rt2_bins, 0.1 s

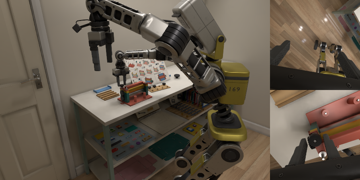R 591 -250 138, 0 0 -100, -71 -71 0, 38. L 458 316 442, 0 0 -100, 0 -100 0, 110. Base. Camera 157 985 622, 24 -89 -38, -97 -25 -5

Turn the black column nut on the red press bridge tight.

0 128 128 128 128 127 174 168 128 128 128 128 128 128 0 128 128 128
